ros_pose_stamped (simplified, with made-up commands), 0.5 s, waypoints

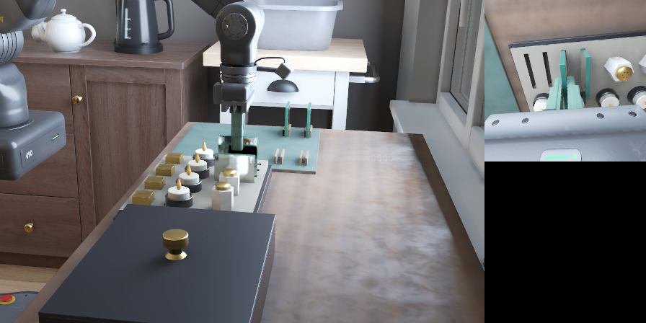R 621 -106 108, 0 0 -100, 1 -100 0, 6. Base. Camera 800 -1253 464, -14 94 -32, 99 15 1
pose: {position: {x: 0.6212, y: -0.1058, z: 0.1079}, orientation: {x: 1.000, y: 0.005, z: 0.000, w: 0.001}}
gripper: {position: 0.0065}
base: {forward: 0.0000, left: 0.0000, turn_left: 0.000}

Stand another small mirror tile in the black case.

pose: {position: {x: 0.6208, y: -0.1052, z: 0.0832}, orientation: {x: 1.000, y: 0.005, z: 0.000, w: 0.001}}
gripper: {position: 0.0037}
